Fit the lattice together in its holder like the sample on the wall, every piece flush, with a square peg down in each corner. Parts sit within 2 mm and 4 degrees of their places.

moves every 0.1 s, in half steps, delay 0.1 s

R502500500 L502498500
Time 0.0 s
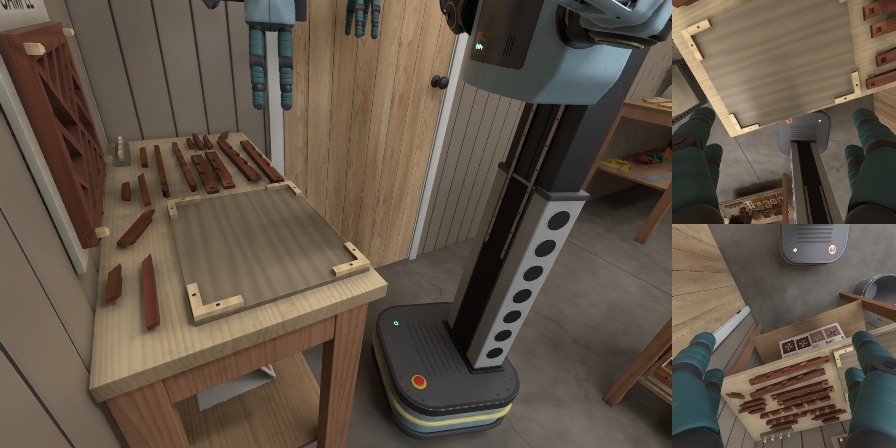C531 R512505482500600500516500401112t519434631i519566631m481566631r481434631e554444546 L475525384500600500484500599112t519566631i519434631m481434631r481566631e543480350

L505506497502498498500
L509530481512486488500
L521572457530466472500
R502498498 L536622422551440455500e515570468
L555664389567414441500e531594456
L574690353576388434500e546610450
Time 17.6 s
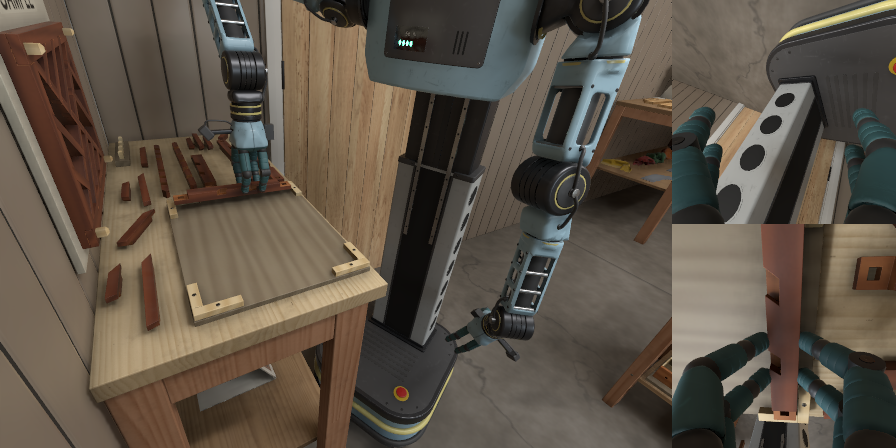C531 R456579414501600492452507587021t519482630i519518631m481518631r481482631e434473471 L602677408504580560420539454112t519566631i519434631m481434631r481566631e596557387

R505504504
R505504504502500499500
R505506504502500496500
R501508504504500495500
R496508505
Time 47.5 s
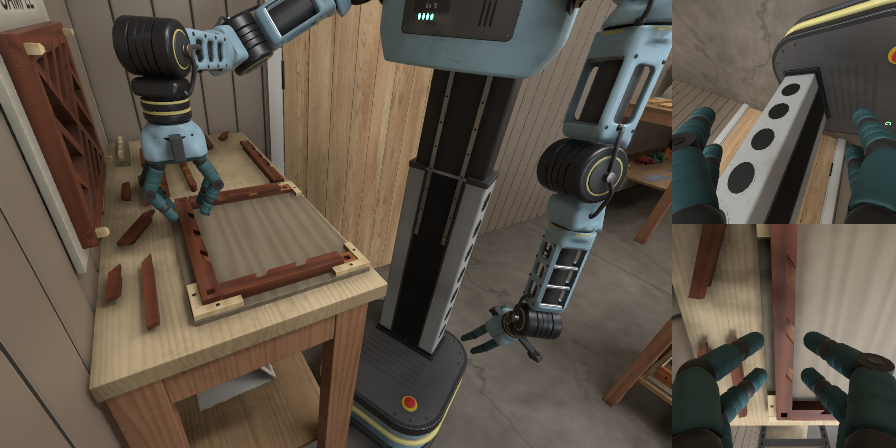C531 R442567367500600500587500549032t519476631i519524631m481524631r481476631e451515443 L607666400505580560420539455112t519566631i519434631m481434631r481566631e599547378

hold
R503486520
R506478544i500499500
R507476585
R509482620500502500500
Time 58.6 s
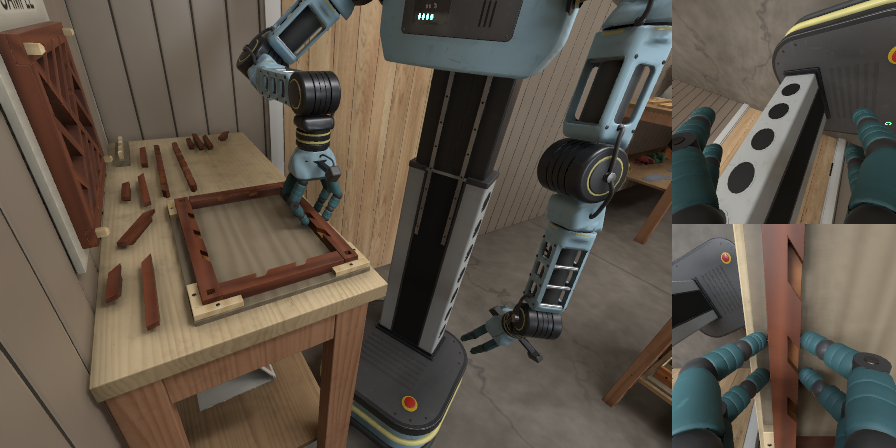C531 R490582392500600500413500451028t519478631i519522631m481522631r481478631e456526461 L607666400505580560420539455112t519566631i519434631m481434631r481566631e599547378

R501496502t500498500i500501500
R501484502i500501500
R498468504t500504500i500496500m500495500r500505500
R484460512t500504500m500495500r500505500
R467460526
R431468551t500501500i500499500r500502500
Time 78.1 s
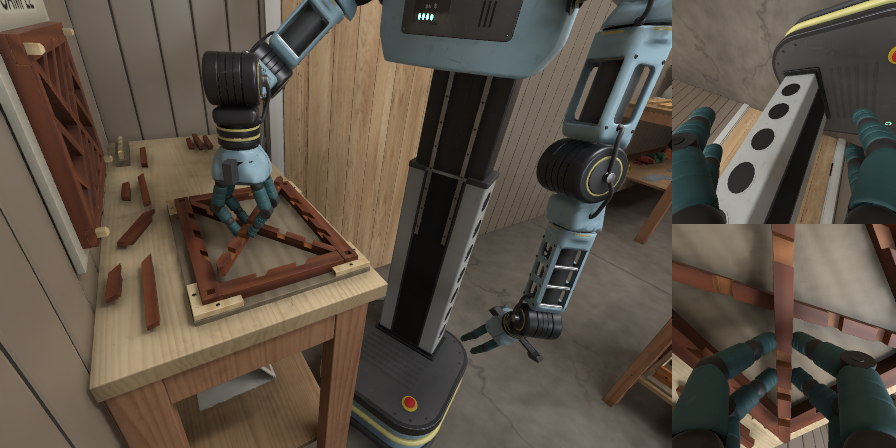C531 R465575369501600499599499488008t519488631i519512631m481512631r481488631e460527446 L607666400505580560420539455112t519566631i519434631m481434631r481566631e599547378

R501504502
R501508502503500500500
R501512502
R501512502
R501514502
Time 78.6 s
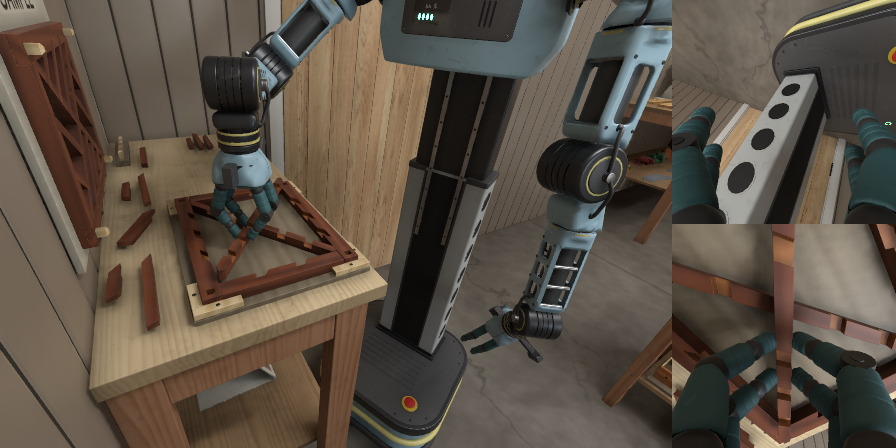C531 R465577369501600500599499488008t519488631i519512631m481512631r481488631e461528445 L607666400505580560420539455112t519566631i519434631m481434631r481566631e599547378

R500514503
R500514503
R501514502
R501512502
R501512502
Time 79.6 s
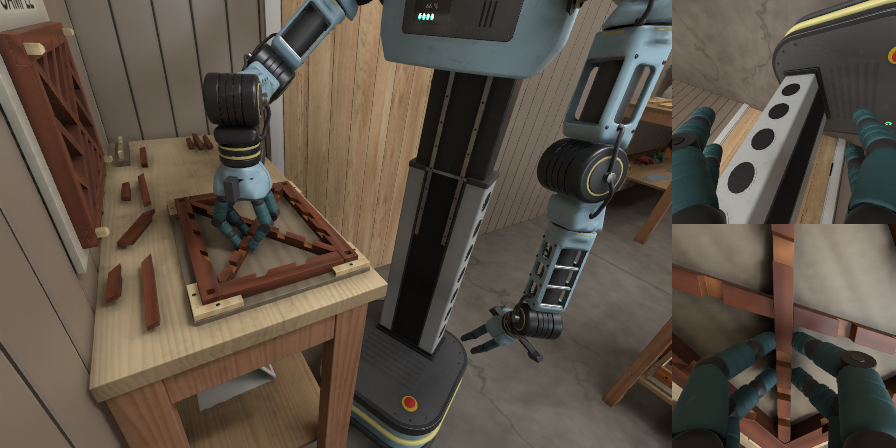C531 R465582369501600501599499488009t519487631i519512631m481512631r481487631e462528445 L607666400505580560420539455112t519566631i519434631m481434631r481566631e599547378

hold
hold
Rt500505499i500492497m500492497r500508497
Rt500501500i500501500m500501500r500501500
Rt500498500i500502500m500502500r500498500
Rt500496500i500504500m500504500r500496500
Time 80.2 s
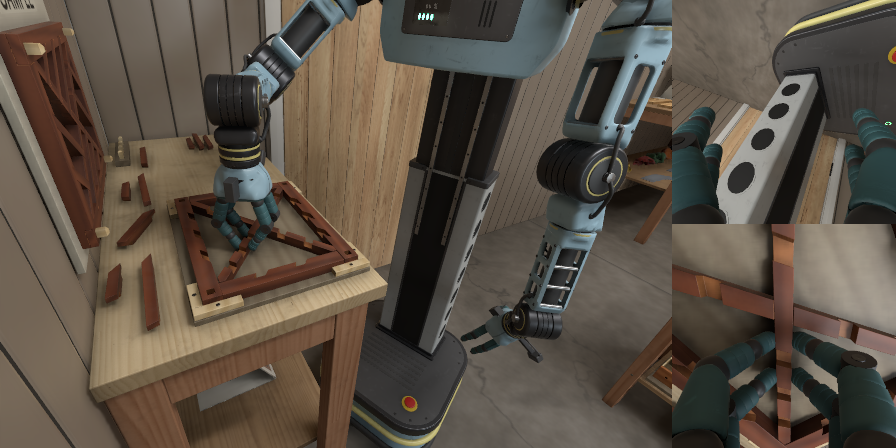C531 R465582369501600500599499488012t519487631i519514631m481514631r481486631e462529446 L607666400505580560420539455112t519566631i519434631m481434631r481566631e599547378

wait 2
Rt500498500m500502500r500498500
Ri500501500
R501490502i500501500
R501474502
R495462509e495496506
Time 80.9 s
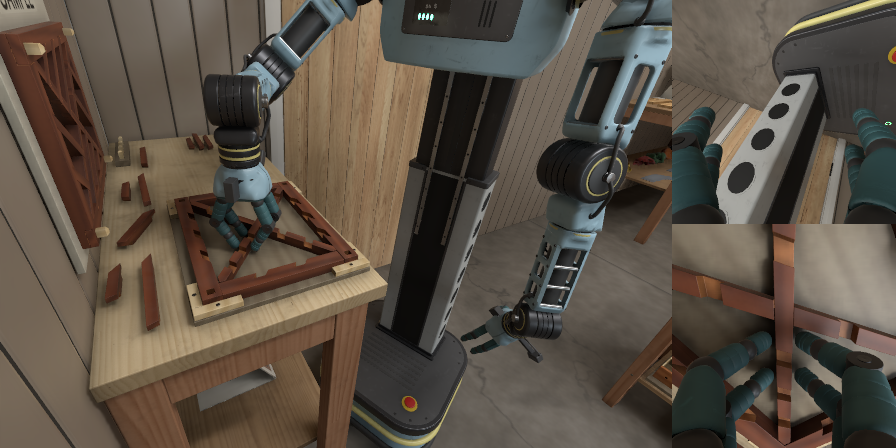C531 R465582369501600500599499488019t519482631i519517631m481517631r481482631e462529445 L607666400505580560420539455112t519566631i519434631m481434631r481566631e599547378

R481458522498496501500
R458464547498492501500 Le497500500
R430470574498486504500
R406478598498482504500
R393486610498480504500
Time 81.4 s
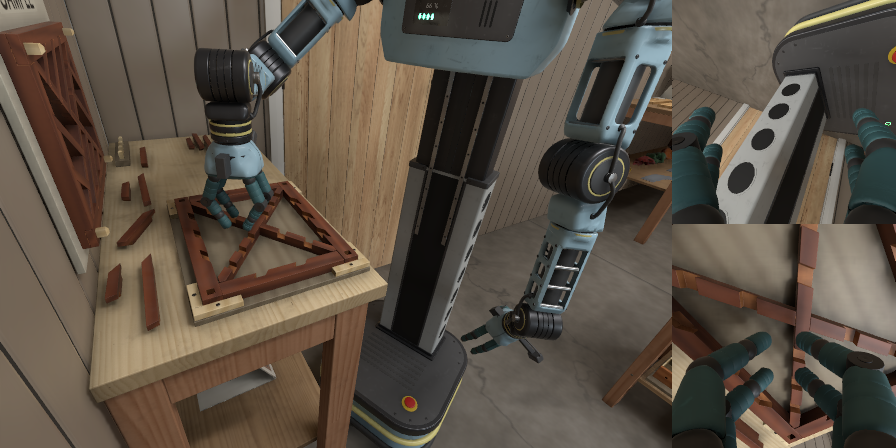C531 R457574377500600499600500493019t519482631i519518631m481518631r481482631e456525456 L607666400505580560420539455112t519566631i519434631m481434631r481566631e599547378

R389492615498478504500
R389496618499478506500
R389496618500478507500
R388496617500478507500
R388496617501478504500
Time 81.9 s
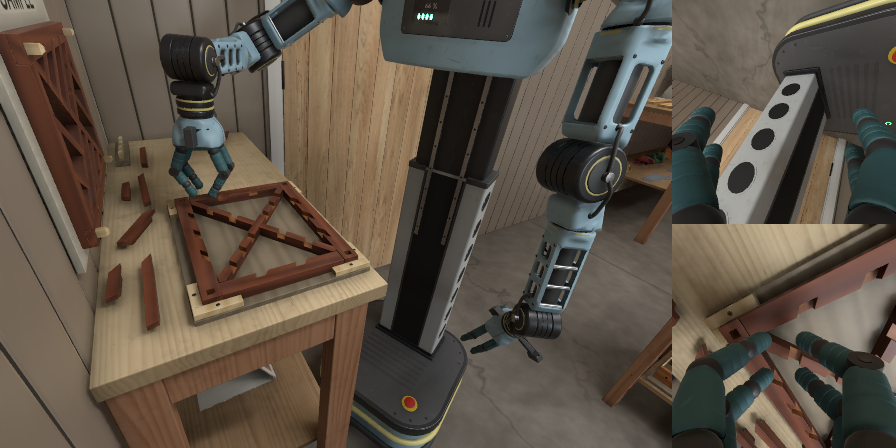C531 R436573398497600497600503507019t519482631i519518631m481518631r481482631e450516475 L607666400505580560420539455112t519566631i519434631m481434631r481566631e599547378

R388496617501478504500
R386496618500478507500
R388494617500478507500
R388494617499478508500
R389494618500478507500
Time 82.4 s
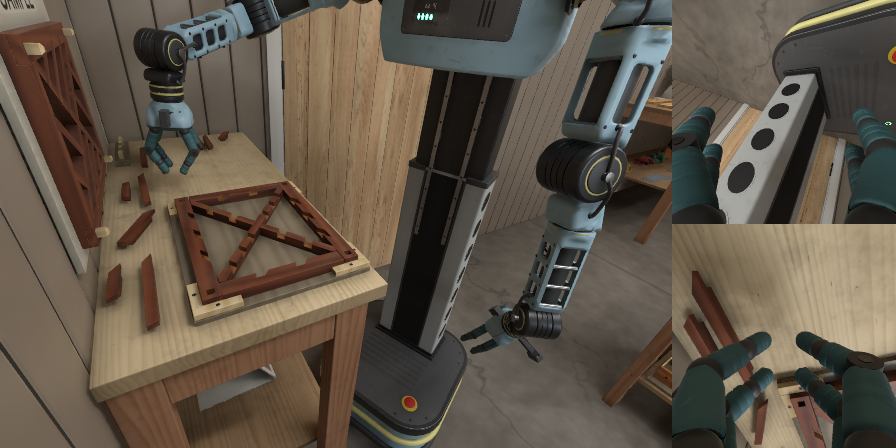C531 R410572425494600496597507524019t519482631i519518631m481518631r481482631e448496493 L607666400505580560420539455112t519566631i519434631m481434631r481566631e599547378

R389494618500478507500
R389494618500478507500
R389498615500478507500
R391504614502480509500
R406512600502482509500
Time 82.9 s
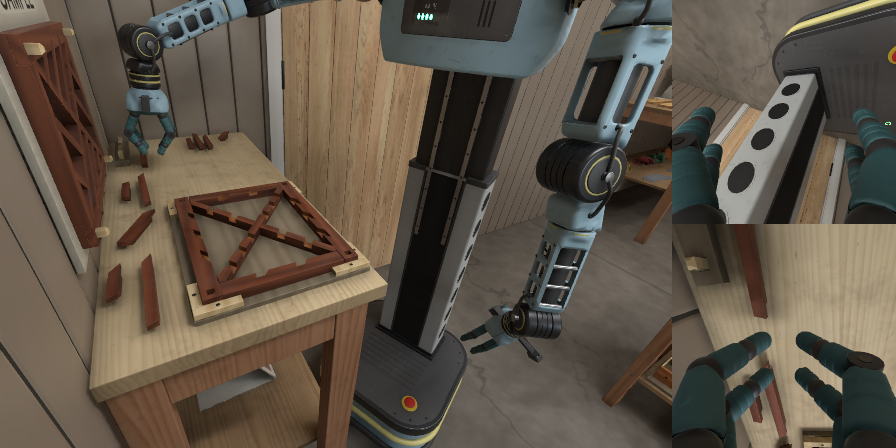C531 R389572446491599494592511538020t519482631i519518631m481518631r481482631e448489495 L607666400505580560420539455112t519566631i519434631m481434631r481566631e599547378

R429522578500486507500
R456524551501490504500
R480518526
hold
hold
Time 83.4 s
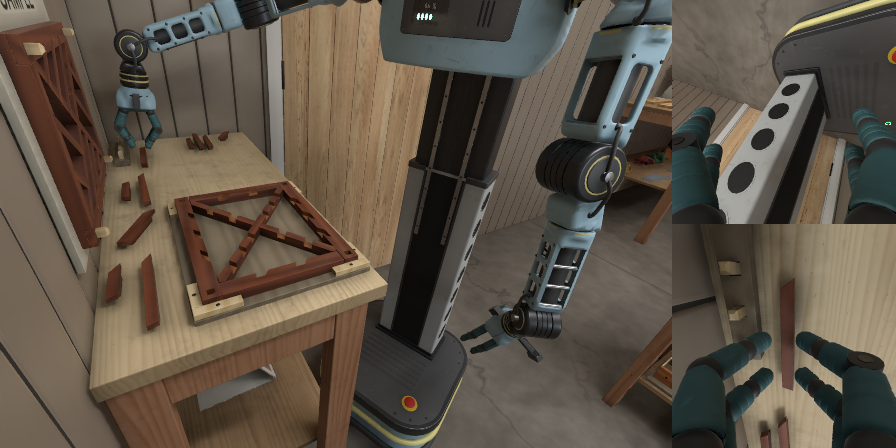C531 R374576462488599493587514547020t519482631i519518631m481518631r481482631e448496492 L607666400505580560420539455112t519566631i519434631m481434631r481566631e599547378

hold
hold
hold
R503498498
R505498496
hold
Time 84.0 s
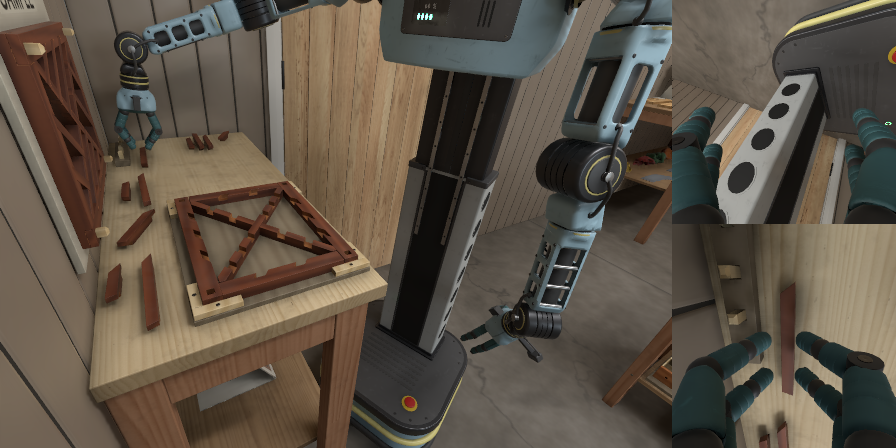C531 R374576462488599494587514547020t519482631i519518631m481518631r481482631e448497492 L607666400505580560420539455112t519566631i519434631m481434631r481566631e599547378

hold
hold
R504512499
R504526499
R506534498
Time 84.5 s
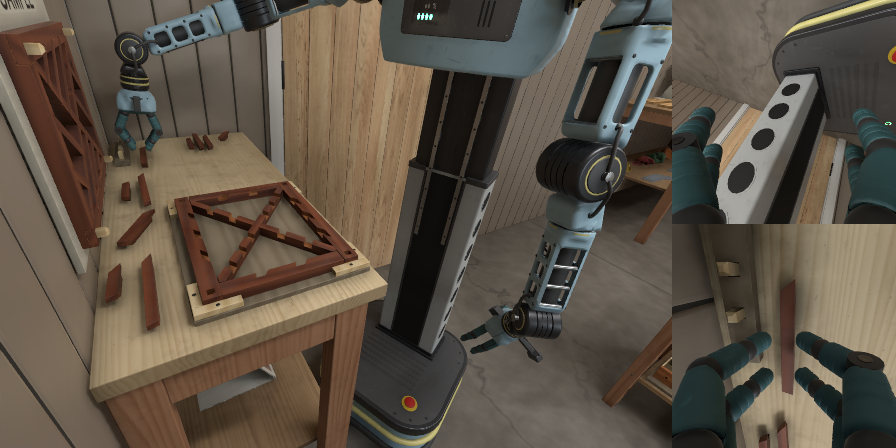C531 R374577461488599494587514547020t519482631i519518631m481518631r481482631e448497492 L607666400505580560420539455112t519566631i519434631m481434631r481566631e599547378

R504532499
R504526499
R503518500t500506500i500495500m500495500r500505500
R503510500
Rt500506500i500495500m500495500r500505500
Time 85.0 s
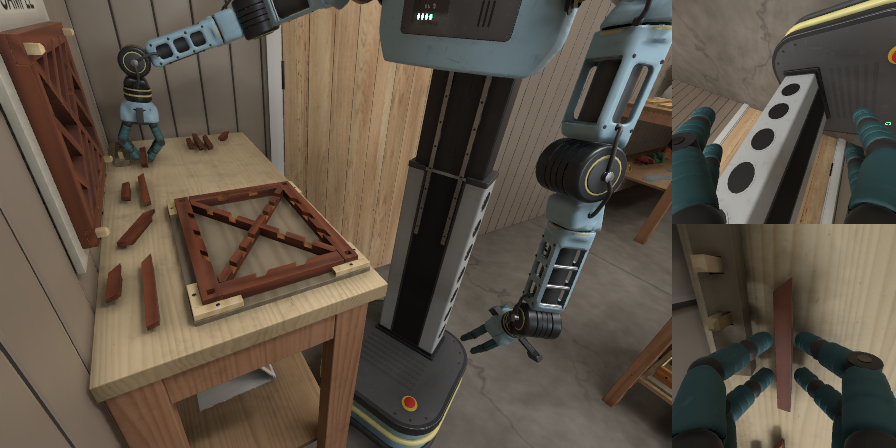C531 R374583461488599494587514547013t519486631i519515631m481515631r481485631e448502489 L607666400505580560420539455112t519566631i519434631m481434631r481566631e599547378

R503502500t500506500i500495500m500495500r500505500
Rt500503499i500496499m500496499r500504499
Rt500507497i500490496m500490496r500510496
R503500500t500510495i500484493m500484493r500515493
R503492500t500511494i500483492m500483492r500516492
R503484500t500511495
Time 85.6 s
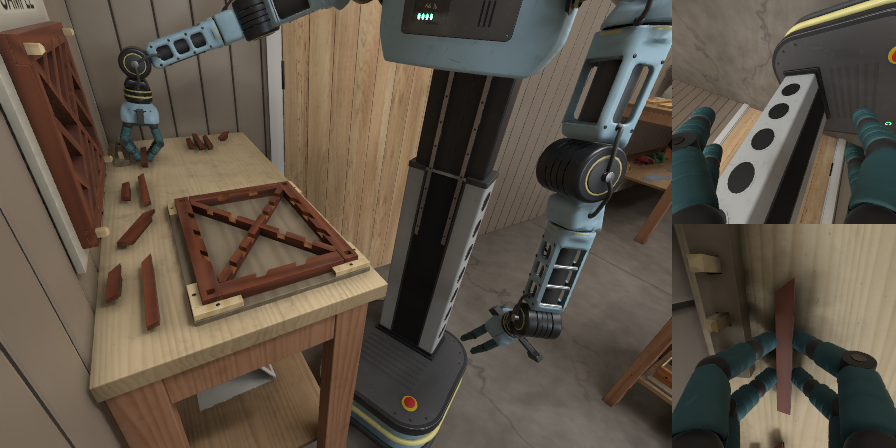C531 R374584461488599494587514547009t519488631i519513631m481513631r481488631e448502489 L607666400505580560420539455112t519566631i519434631m481434631r481566631e599547378

R501472502r500515493
R503464500t500510496
R503462500r500514494
R503466500
R503476500
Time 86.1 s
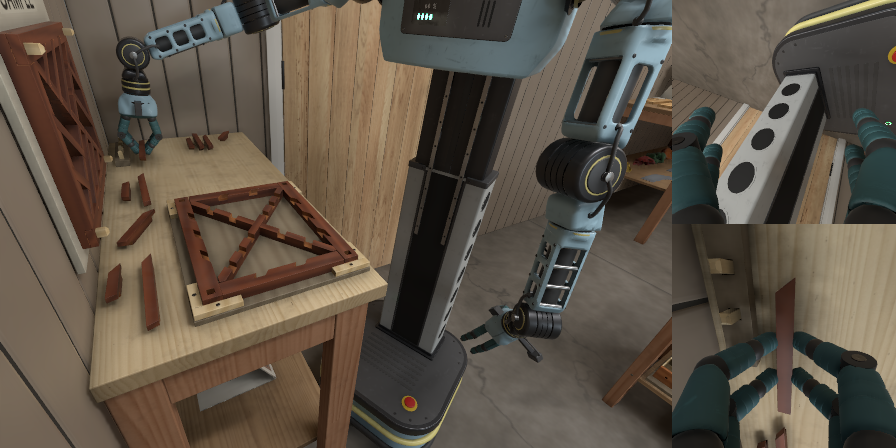C531 R374578461487599494587514547008t519489630i519513631m481513631r481488630e448498492 L607666400505580560420539455112t519566631i519434631m481434631r481566631e599547378

hold
hold
hold
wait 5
R517484492498502501500
R536474478500506500500
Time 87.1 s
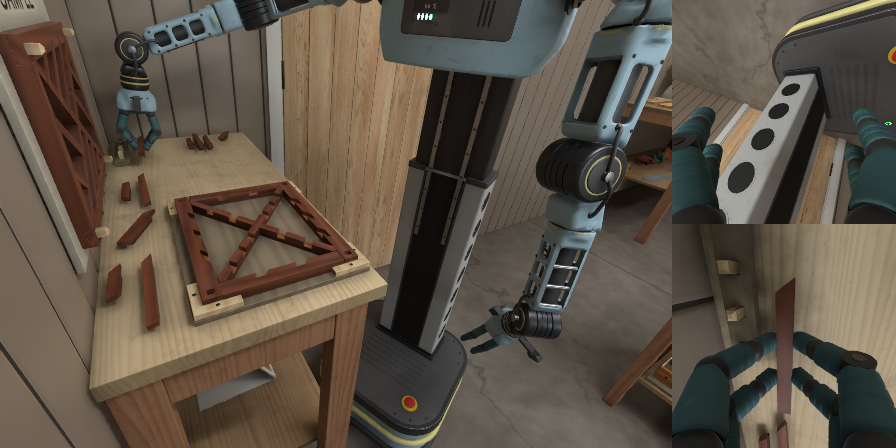C531 R374576461488599494587514547008t519489630i519513631m481513631r481488630e448497492 L607666400505580560420539455112t519566631i519434631m481434631r481566631e599547378

R567468453499514498500
R599472429500520497500
R623482413499524496500
R634490405499526496500
R637496402498528494500
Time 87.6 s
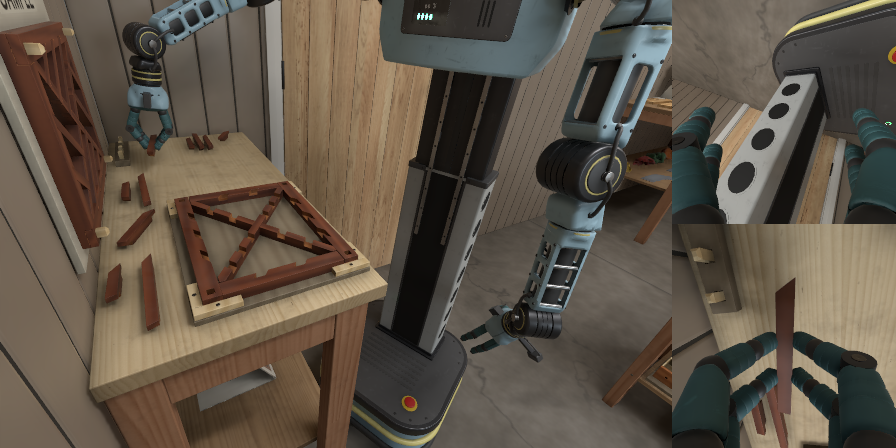C531 R390571449487599495592514536008t519489630i519513631m481513631r481488630e448483497 L607666400505580560420539455112t519566631i519434631m481434631r481566631e599547378

R635496404498528494500
R635496404498528494500t500509497i500483492m500483492
R634496402499526496500
R634496402499526496500e507602487
R633494400498528497500 Le500500500
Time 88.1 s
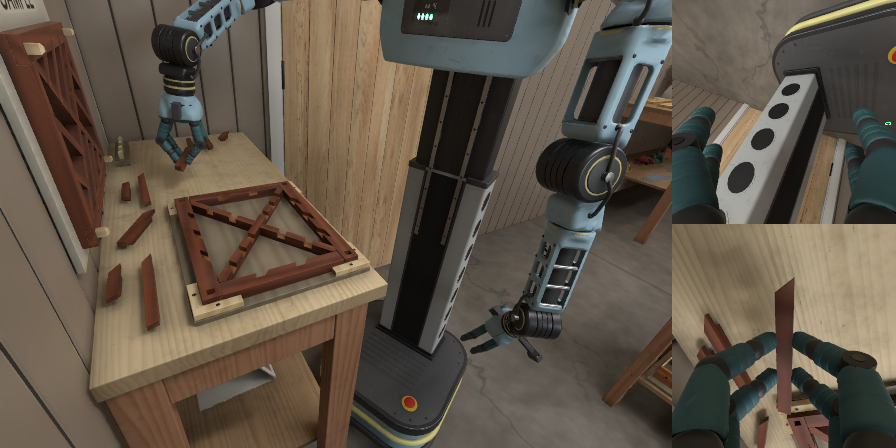C531 R417571429489599497598511518009t519488631i519513631m481513631r481488631e448485497 L607666400505580560420539455112t519566631i519434631m481434631r481566631e599547378

R633496400498528497500
R630496400499528498500
R631502402500526497500
R625506406500526497500
R603516424500520497500
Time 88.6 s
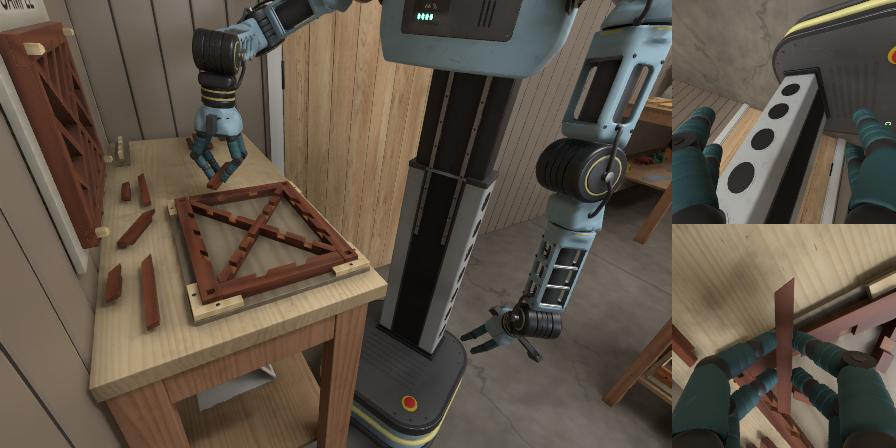C531 R446571407491600499600509496009t519488631i519513631m481513631r481488631e452514484 L607666400505580560420539455112t519566631i519434631m481434631r481566631e599547378

R576522444499514498500
R544520469499508498500
hold
hold
hold
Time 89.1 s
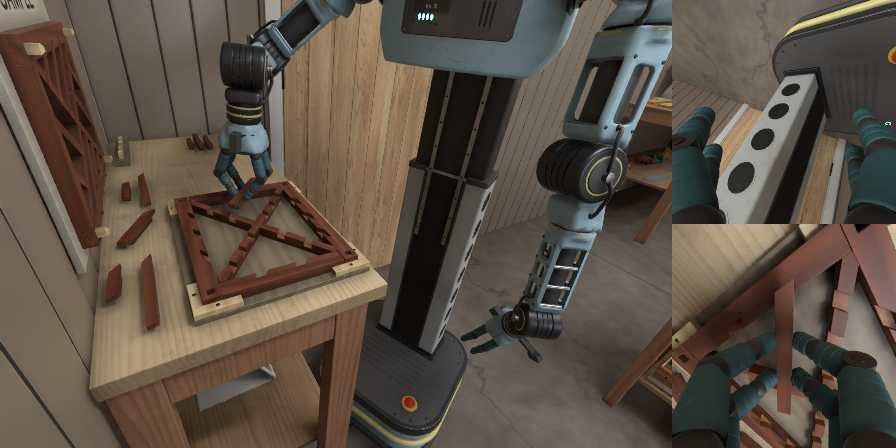C531 R456574400491600500599508489009t519488631i519513631m481513631r481488631e455522476 L607666400505580560420539455112t519566631i519434631m481434631r481566631e599547378

hold
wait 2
R500500503
hold
hold
R501500502
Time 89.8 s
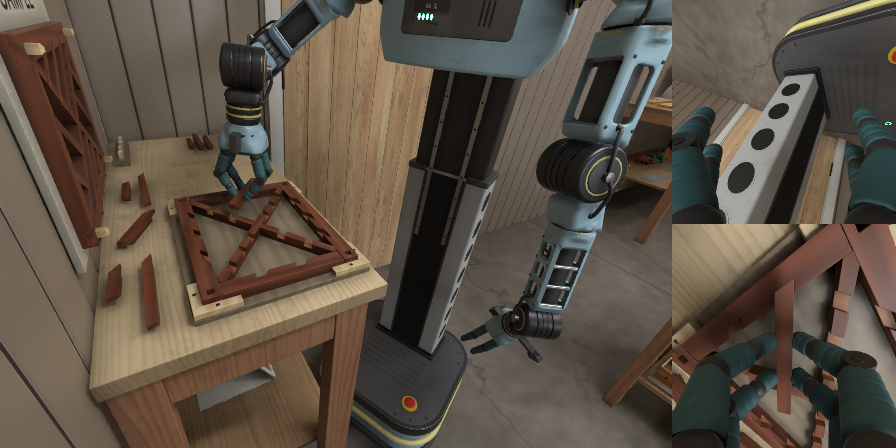C531 R456575400492600500599508489009t519488631i519513631m481513631r481488631e456522476 L607666400505580560420539455112t519566631i519434631m481434631r481566631e599547378

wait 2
R501502502501500502500
R500504500503502500500
R500506500
R502508499
R503510500
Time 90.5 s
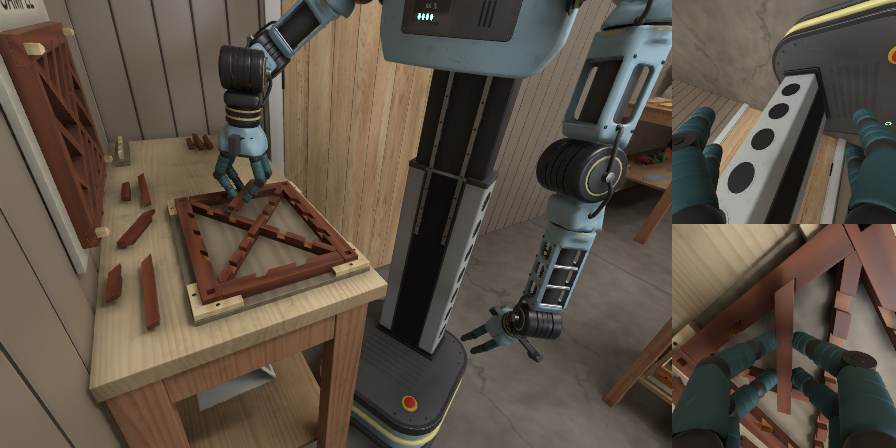C531 R456576400492600501599508489009t519488631i519513631m481513631r481488631e456523475 L607666400505580560420539455112t519566631i519434631m481434631r481566631e599547378

R501512502
R501514502
R501514502
R501514502
R501512502
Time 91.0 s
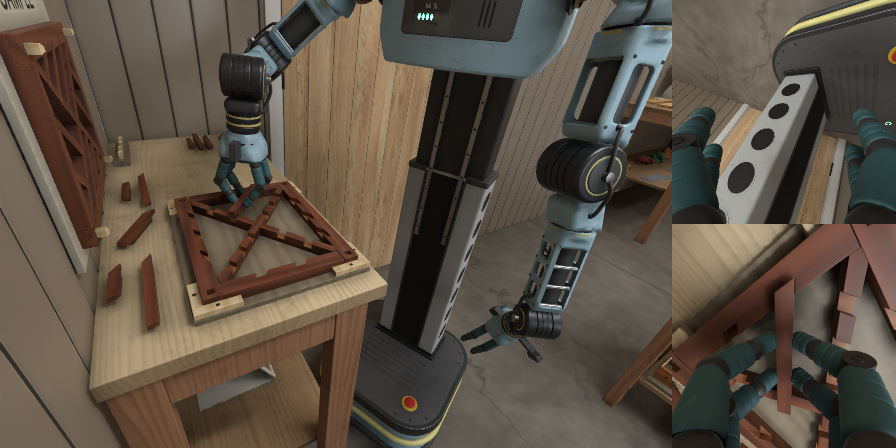C531 R456579400492600501599508489009t519488631i519513631m481513631r481488631e456523475 L607666400505580560420539455112t519566631i519434631m481434631r481566631e599547378

R501512502
R501512502
R501510502
R501510502
hold
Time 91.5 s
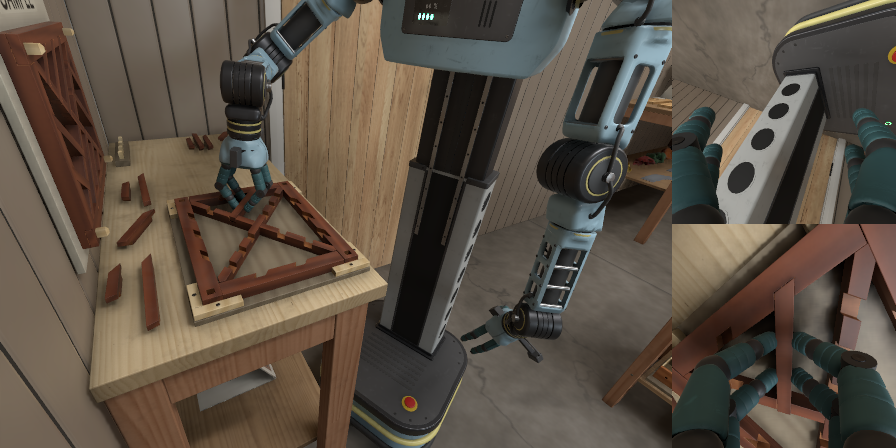C531 R456581400492600501599508489008t519488631i519513631m481512631r481488631e457524475 L607666400505580560420539455112t519566631i519434631m481434631r481566631e599547378

R501502502
hold
hold
Rt500505498i500491496m500491496r500507497
Rt500499500i500501500m500501500r500501500
Rt500498500i500502500m500502500r500498500
Rt500496500i500504500m500504500r500496500
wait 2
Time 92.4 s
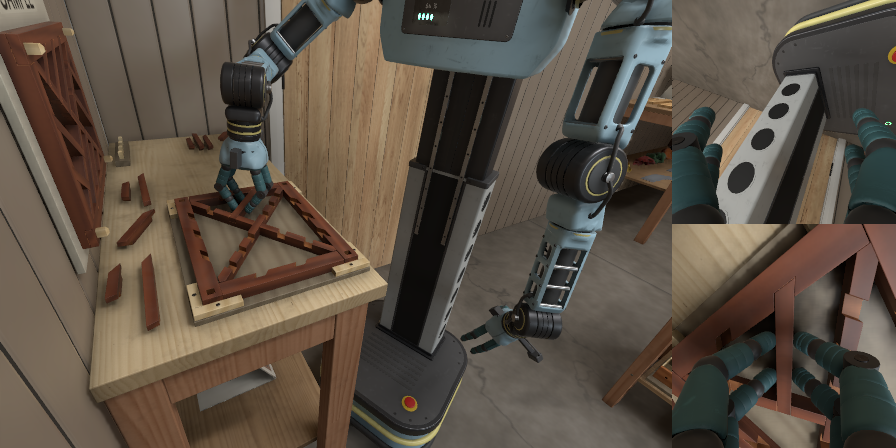C531 R456582400492600501599508489017t519484631i519517631m481516631r481484631e457524475 L607666400505580560420539455112t519566631i519434631m481434631r481566631e599547378

Ri500501500r500499500
Rt500499500
R501490502
R501474502
R501468502
hold
R503488500
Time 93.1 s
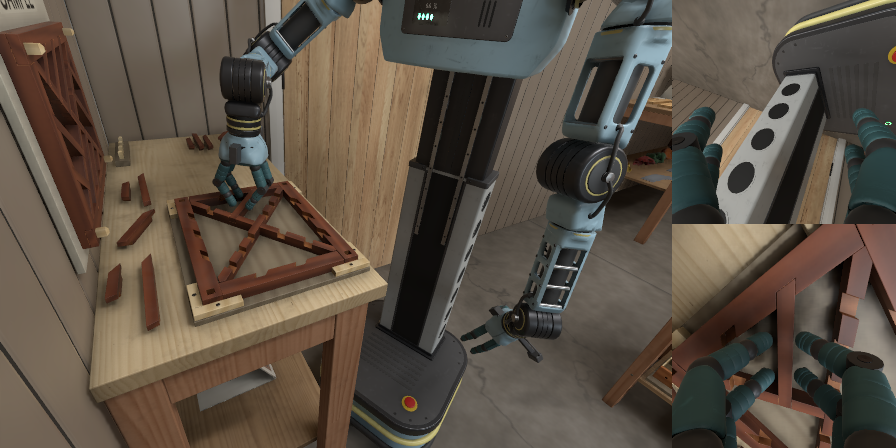C531 R455579400492600501599508489018t519483631i519517631m481517631r481483631e456523476 L607666400505580560420539455112t519566631i519434631m481434631r481566631e599547378

hold
hold
hold
hold
Re524526499
Re553552497
